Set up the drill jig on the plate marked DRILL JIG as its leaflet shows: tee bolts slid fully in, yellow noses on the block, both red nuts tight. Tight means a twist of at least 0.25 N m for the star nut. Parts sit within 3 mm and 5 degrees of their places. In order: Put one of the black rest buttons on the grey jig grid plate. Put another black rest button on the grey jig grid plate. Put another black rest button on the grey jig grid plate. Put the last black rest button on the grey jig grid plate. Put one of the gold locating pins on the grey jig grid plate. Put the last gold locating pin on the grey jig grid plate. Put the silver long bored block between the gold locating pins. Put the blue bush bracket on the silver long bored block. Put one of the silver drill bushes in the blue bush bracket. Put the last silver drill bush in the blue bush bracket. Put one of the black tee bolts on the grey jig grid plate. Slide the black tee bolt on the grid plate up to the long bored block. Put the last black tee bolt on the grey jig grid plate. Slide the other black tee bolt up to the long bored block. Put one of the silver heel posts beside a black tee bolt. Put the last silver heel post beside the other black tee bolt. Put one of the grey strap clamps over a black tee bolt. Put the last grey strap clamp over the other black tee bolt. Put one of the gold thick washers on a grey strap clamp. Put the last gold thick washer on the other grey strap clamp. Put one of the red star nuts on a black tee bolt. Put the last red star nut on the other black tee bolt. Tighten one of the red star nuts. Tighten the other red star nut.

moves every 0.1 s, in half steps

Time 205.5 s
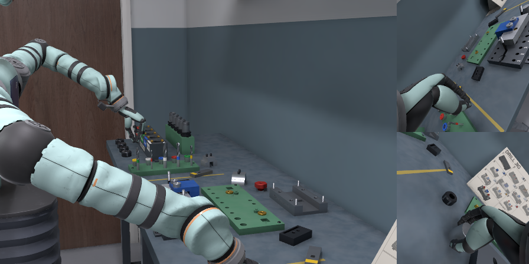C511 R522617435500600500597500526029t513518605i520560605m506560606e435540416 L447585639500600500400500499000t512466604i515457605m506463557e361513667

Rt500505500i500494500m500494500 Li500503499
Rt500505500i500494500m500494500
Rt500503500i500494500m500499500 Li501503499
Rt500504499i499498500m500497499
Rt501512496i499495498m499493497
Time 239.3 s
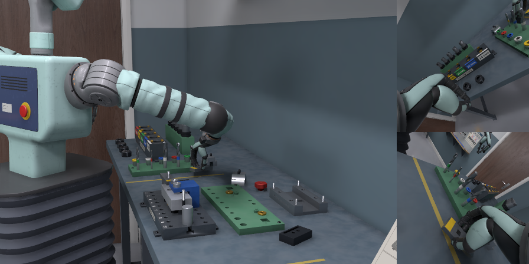C511 R500613662500600500439500580023t513522604i520557605m505557605e508555575 L391585724500600500418500442000t512466603i515457605m506463557e304513697

R456412502500530500500
R441408504500540500500
R433412505501542502500
R431416506501540502500
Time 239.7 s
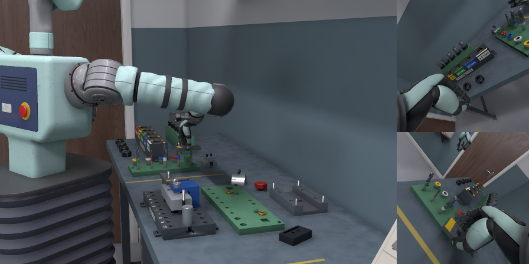C511 R487594664501600500465500594023t513522604i520557605m505557605e512542571 L391585724500600500418500442000t512466603i515457605m506463557e304513697

R436424506499536503500
R451440505499528503500
R467458501501518502500
R484476499
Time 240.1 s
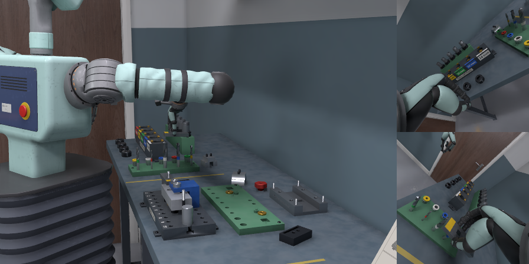C511 R477583665500600500483500598023t513522604i520557605m505557605e513535575 L391585724500600500418500442000t512466603i515457605m506463557e304513697

R495490498500502500500
hold
R500496496
hold
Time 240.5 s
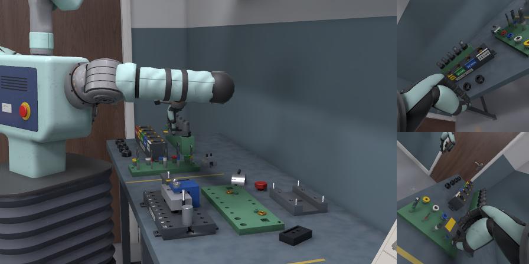C511 R477583665500600500483500599023t513522604i520557605m505557605e513534575 L391585724500600500418500442000t512466603i515457605m506463557e304513697

B500500495
B500500486
B500500476
B500500467
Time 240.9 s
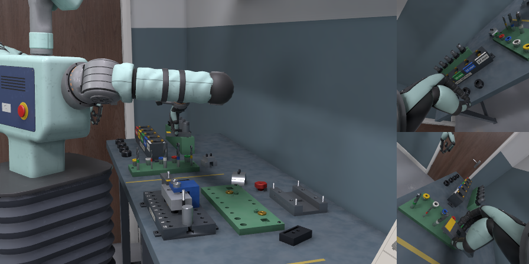C511 R481583660500600500488500599023t513522604i520557605m505557605e512534570 L398585723500600500415500447000t512466603i515457605m506463557e309513700

B500500458
B500500449
B500500442
B500500436
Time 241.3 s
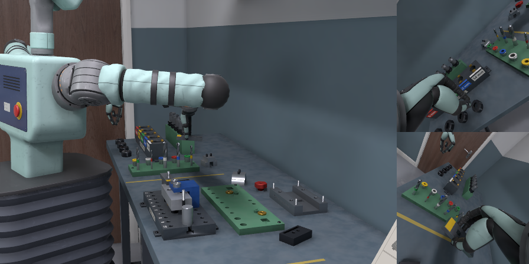C511 R491583643500600500505500600023t513522604i520557605m505557605e508534551 L420585720500600500408500461000t512466603i515457605m506463557e326513710

B500500430
B500500426
B500500424
B500500422
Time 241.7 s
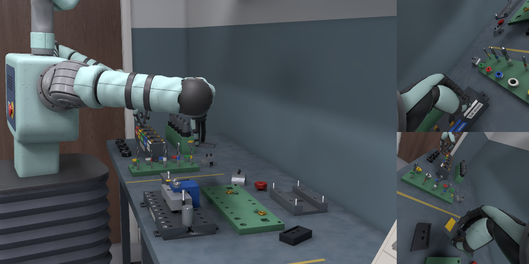C511 R501583618500600500528500596023t513522604i520557605m505557605e496534525 L449585708500600500401500484000t512466603i515457605m506463557e355513721

B500500421
B500500423
B500500425
B500500429
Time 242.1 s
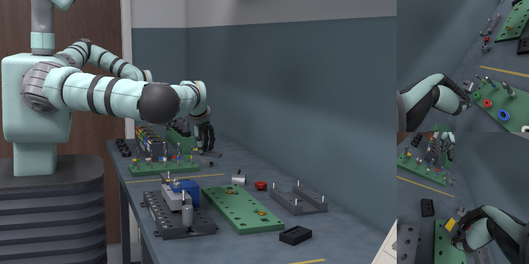C511 R504583590500600500549500587023t513522604i520557605m505557605e477534500 L475585690500600500400500507000t512466603i515457605m506463557e387513724

B500500434
B500500439
B500500446
B500500454
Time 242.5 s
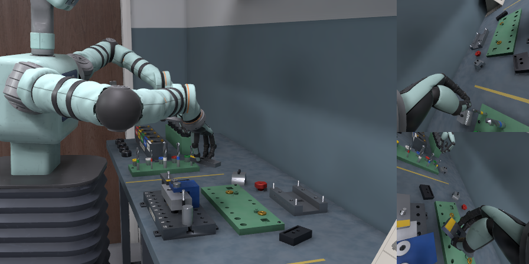C511 R502583569500600500564500577023t513522604i520557605m505557605e458534485 L491585672500600500403500525000t512466603i515457605m506463557e412513722

B500500463
B500500473
B500500482
hold
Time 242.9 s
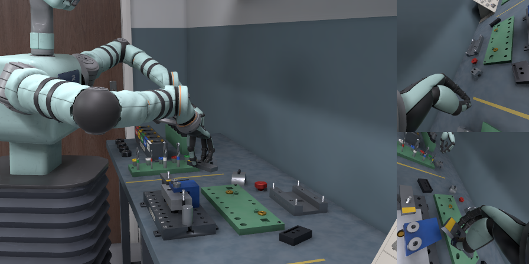C511 R500583560500600500570500572023t513522604i520557605m505557605e449534478 L497585664500600500405500532000t512466603i515457605m506463557e424513719

B500494499
B501481500
B502467500
B502455501
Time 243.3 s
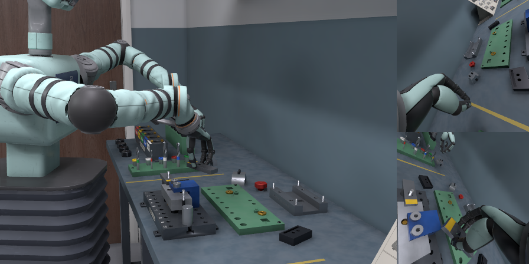C511 R500583551500600499570500572023t513522604i520557605m505557605e448534470 L497585656500600499405500532000t512466603i515457605m506463557e425513711

B502446501
B502444500
B503447500
B502454500
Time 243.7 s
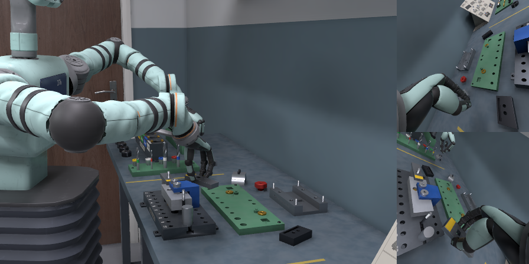C511 R499583524500600501570499572023t513522604i520557605m505557605e448534446 L496584629500600501405500532000t512466603i515457605m506463557e424513687

B501464500
B501479500
hold
hold
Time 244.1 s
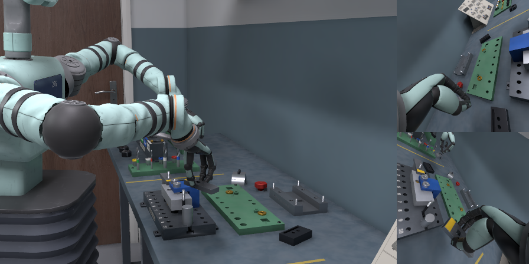C511 R499583517500600500570500572023t513522604i520557605m505557605e448534437 L496584622500600500405500532000t512466603i515457605m506463557e423513677

hold
hold
Rt501520494m500490496
hold
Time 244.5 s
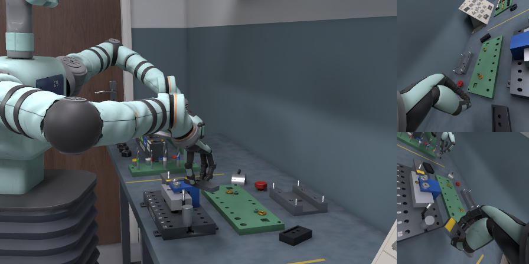C511 R499583518500600500570500572023t513522604i520557605m505557605e447534436 L496585623500600500405500532000t512466603i515457605m506463557e423513677

hold
hold
hold
R489498522500510500500
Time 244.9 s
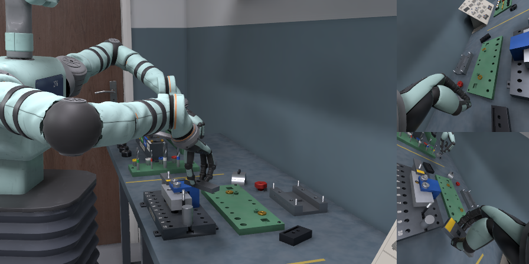C511 R499583519500600500571500571023t512522604i520556605m505557605e447534436 L496585623500600500405500532000t512466603i515457605m506463557e423513677

R481502541500520500500
R472506559500534500500
R464510575500546500500
R465514579500548500500
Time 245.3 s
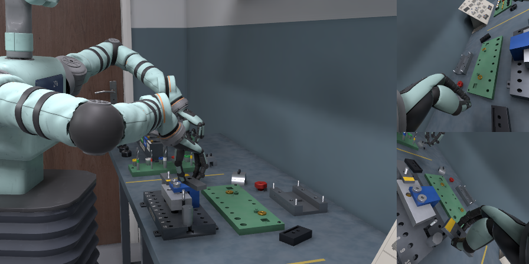C511 R493586533500600500588500548023t512522604i521556605m505557605e455536446 L496585622500600500405500532000t512466603i515457605m506463557e423513677

R468520573500544500500
R477524548499532498500
R488526520499518498500
R492516502500508500500
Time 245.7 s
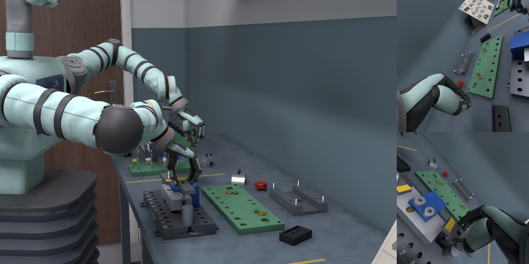C511 R489592542500600499596500529023t512522604i521556605m505557605e462541460 L496585623500600500405500532000t512466603i515457605m506463557e423513677

hold
Rt503520494i498490498
hold
R498496501
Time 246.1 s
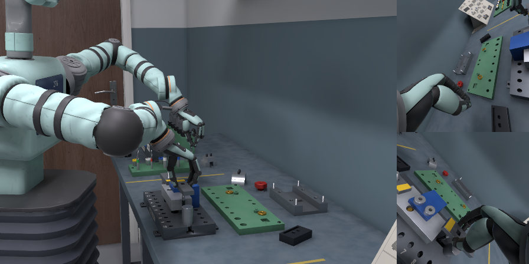C511 R489592542500600499596500528023t513522604i520557606m505557605e462541460 L496585623500600500405500532000t512466603i515457605m506463557e423513677

R500496500495506498500
R501496497488510495500
R499496498491508496500
hold
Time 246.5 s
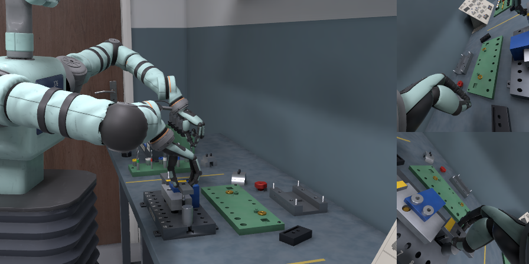C511 R490592542502600494597500523023t513522604i520557606m505557605e463540464 L496585623500600500405500532000t512466603i515457605m506463557e423513677

hold
hold
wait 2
R497496499503496501500
R496498502505492502500
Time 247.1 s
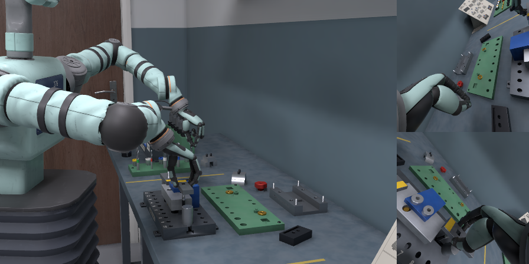C511 R490592542502600495597500524023t513522604i520557606m505557605e463540463 L496585623500600500405500532000t512466603i515457605m506463557e423513677

R496502500504494500500
R496506497
R499506498
R497506499
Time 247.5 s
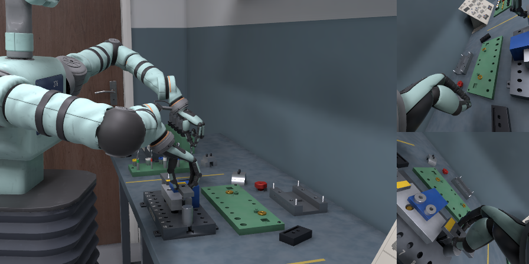C511 R490594542502600496596499527023t513522604i520557606m505557605e462542462 L496585623500600500405500532000t512466603i515457605m506463557e423513677

R497506499
R497506499
R496506497
R496506497
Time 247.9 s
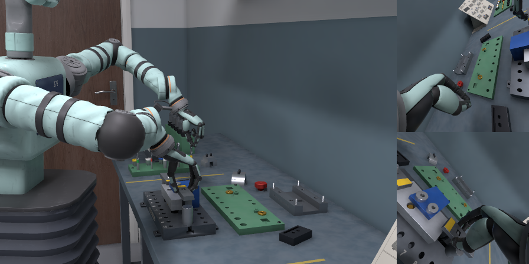C511 R489596542502600496596499527023t513522604i520557606m505557605e462544463 L496585623500600500405500532000t512466603i515457605m506463557e423513677

R499506498
R499506498
R496506497
R496506497
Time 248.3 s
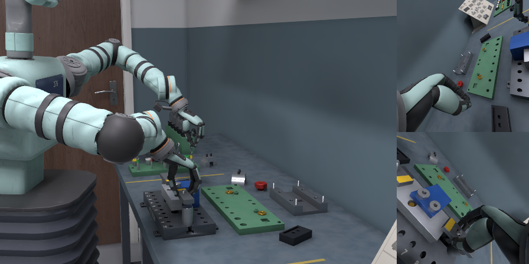C511 R489598542502600496596499527023t513522604i520557606m505557605e462545463 L496585623500600500405500532000t512466603i515457605m506463557e423513677

R497506499
R499506498
R499506498
R497504499t501520494
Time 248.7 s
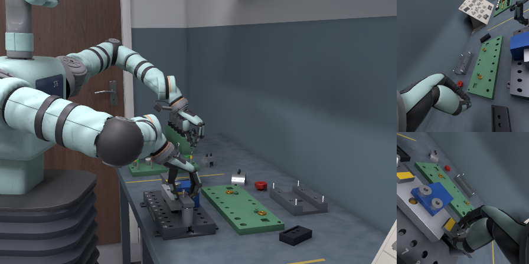C511 R490601542502600496596499527023t513522604i520557606m505557605e461547463 L496585623500600500405500532000t512466603i515457605m506463557e423513677

hold
hold
R496498497t501515496i499492498m500492497
Rt500505499i500497499m500497499
Rt500499500i500501500m500501500
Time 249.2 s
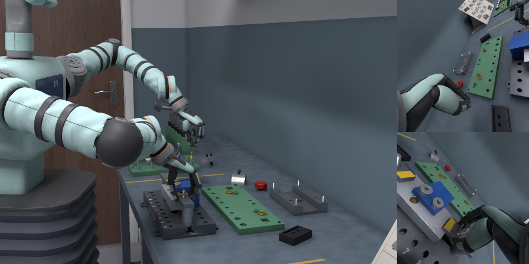C511 R489601542502600496596499527024t513521605i520557606m505558605e461547463 L496585623500600500405500532000t512466603i515457605m506463557e423513677

Rt500499500i500501500m500501500
Rt500498500i500502500m500502500
Rt500498500i500502500m500502500
Rt500495500i500507500m500506500
Ri500505500m500504500 Li500503499
hold
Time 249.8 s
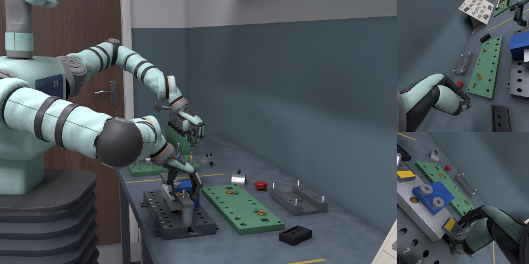C511 R489601542502600496596499527035t513516605i520564606m505563605e461547463 L496585623500600500405500532000t512466603i515457605m506463557e423513677

Rt500499500 Li501504499
Ri500499500 Lt500504502i499494502
Lt500517503i498476503m500500502
Lt499534502i498464501m500500504
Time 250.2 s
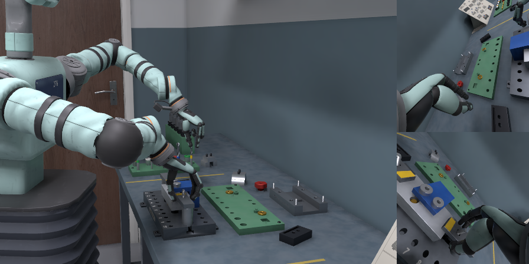C511 R489601542502600496596499527036t513515605i520564606m505564605e461547463 L496585623500600500405500532009t512475606i513444608m506463558e423513677

Lt500538499i499466498m500500505
Lt501529496i500472495
Lt501516496i500485496
hold
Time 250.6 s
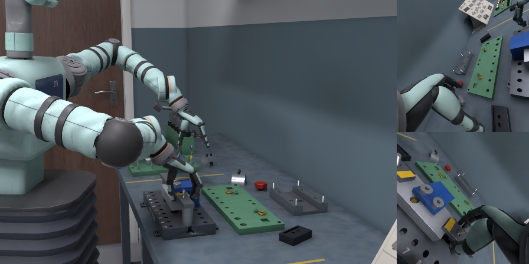C511 R489601542502600496596499527036t513515605i520563606m505564605e461547463 L496585623500600500405500532059t513509603i513412604m506463562e423513677

hold
Lt500501500
Li500499500
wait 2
R497476495 L510502479500496500500t500491500i500505501
R498456483 L525510458498492501500t500487497i500510498
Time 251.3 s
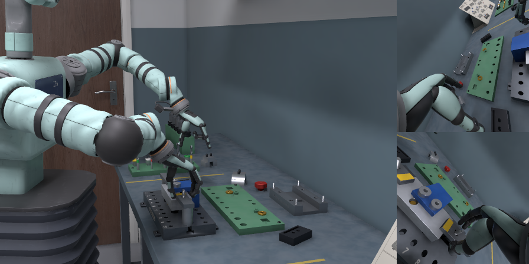C511 R489598542502600497596499527036t513515605i520563606m505564605e461546462 L498586620500600499405500530055t513506604i513415605m506463562e425514676

R497458452501502502500 L540516439496488502500t500484490i500514491
R495468421 L549522425496484502500t500487488i500513487
R495476403502502499500 L552524417496480502500t500489490i500510489
R493484395502504499500 L553524416496480500500t501491495i501509495
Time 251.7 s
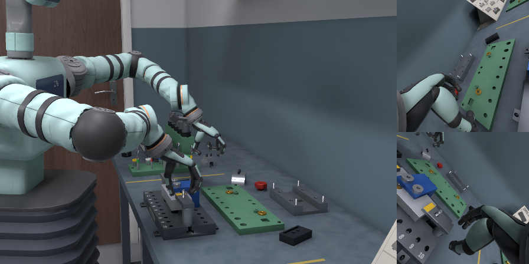C511 R489592524502600498597499526036t513515605i520563606m505564605e455540448 L509591604497600496402498518029t513489592i513432592m506463562e443523669

R491486396501504502500 L553524416496478500500t500499499i500501500m500500499
R492486398 L554524418496478500500t500497499i500502499m499500500
R494486397501504502500 L554524418494478501500t500499499i500502499e571536420
R495488399 L554524418493476499500t500496499i500505498m500500498
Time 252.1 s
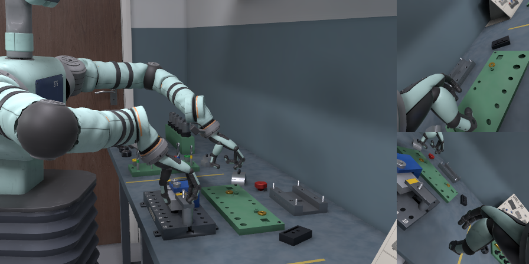C511 R488589501501600499597500523036t513515605i520563606m505564605e440534429 L522597585496600491400497501024t513486590i513436591m505463562e460532653

R495488399 L556526417495476498500t500499500i500502500m501500500
R492486398500504500500 L556524417495478498500
R492486398501504502500 L554524418495480498500t500499500i500502500m500500499
R493486400501504502500 L553528420495480498500t500501500i500500501m500500501
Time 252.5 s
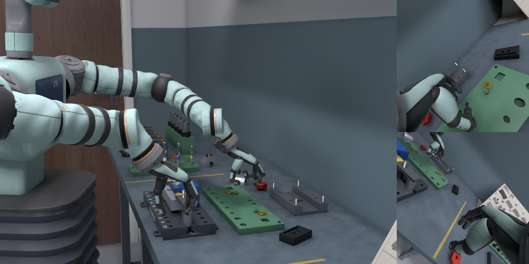C511 R487587478500600500598500521036t513515605i520563606m505564605e421525418 L535604566497599487401495485021t513484590i514438591m506463561e471540632

R496486405 L547536430495480498500t500499500i500503500m499500500
R496488414500502500500 L539544444496484497500i500499500m500500501
R495490435500502500500 L524544467496490497500
R496492457 L508538489498494496500
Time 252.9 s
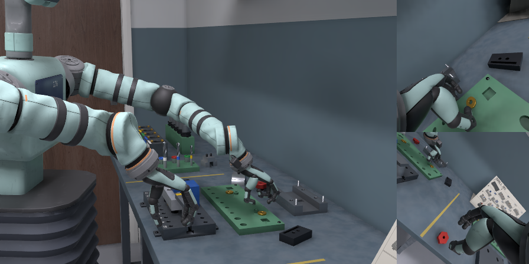C511 R486585461500600500598500520036t513515605i520563606m505564605e407517415 L542613555499599484403495475020t513483590i514438591m505463562e473548613

R497494481 L501522502
hold
hold
hold
R498496501
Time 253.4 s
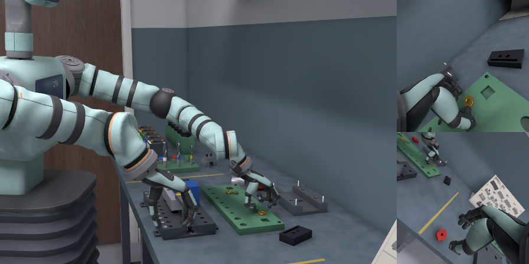C511 R486585460500600500598500519036t513515605i520563606m505564605e406516415 L542616555500599484403496474021t513483590i514437591m505463562e473550612

hold
L497502504
L497510504498500501500
L498514501
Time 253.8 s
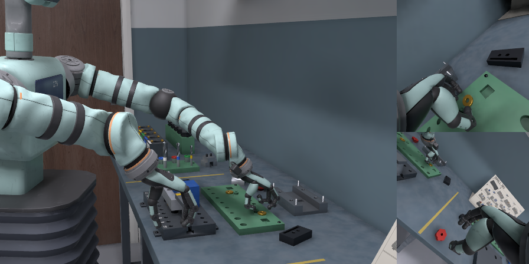C511 R486585459500600500598500519036t513515605i520563606m505564605e406516415 L542617555500599484403496474021t513483590i514437591m505463562e473551612

L498514501
L498510501
hold
hold
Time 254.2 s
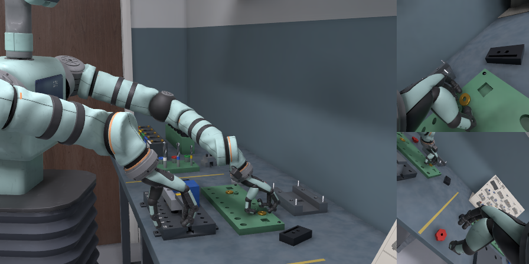C511 R486585459500600500598500519036t513515605i520563606m505564605e406516415 L542619555500599484403496474020t513483590i514437591m505463562e472552611

Lt501497500i500502501
Lt501495500i500504501
Li500504501
Li501505500
Li500505500
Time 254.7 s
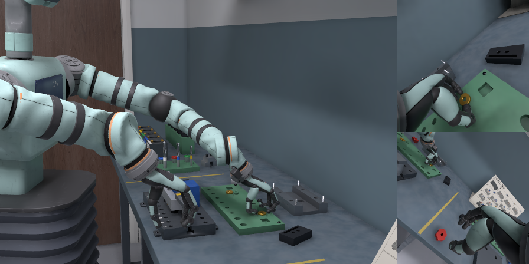C511 R486585459500600500598500519036t513515605i520563606m505564605e406516415 L542619555500599484403496474014t514479591i514441591m505463562e472552611

L496500502t500499500i500500501
Lt501498500i500498500
Lt501497500
Lt501497500
